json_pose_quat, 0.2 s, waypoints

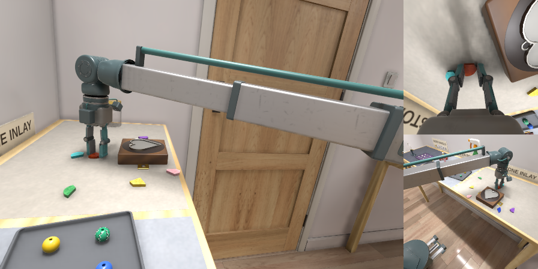R 747 -659 973, 0 0 -100, -78 62 0, 27. Base. Camera 751 -7 1227, -44 -85 -28, -90 43 12
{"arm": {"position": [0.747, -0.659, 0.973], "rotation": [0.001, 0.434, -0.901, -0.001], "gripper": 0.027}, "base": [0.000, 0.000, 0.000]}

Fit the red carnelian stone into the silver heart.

{"arm": {"position": [0.745, -0.659, 0.991], "rotation": [0.001, 0.426, -0.905, -0.001], "gripper": 0.022}}
